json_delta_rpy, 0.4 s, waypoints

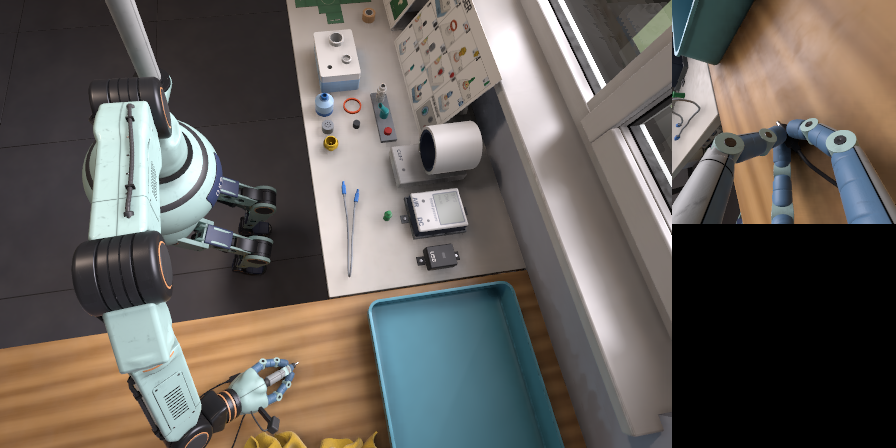R 268 -486 20, 64 38 -67, -58 -33 -74, 7, tips 0 -6 145, 13 5 147, -14 5 147. Base. Camera 352 -428 913, 2 33 -94, 100 2 3

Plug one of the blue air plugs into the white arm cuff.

{"arm": {"position": {"x": 0.0, "y": 0.0, "z": 0.1}, "grip": 0.20, "thumb": {"thumb_x": 0.0, "thumb_y": -15.6, "thumb_z": 1.3}, "index": {"index_x": 7.0, "index_y": 6.4, "index_z": -0.4}, "middle": {"middle_x": -6.0, "middle_y": 5.4, "middle_z": -0.4}}}
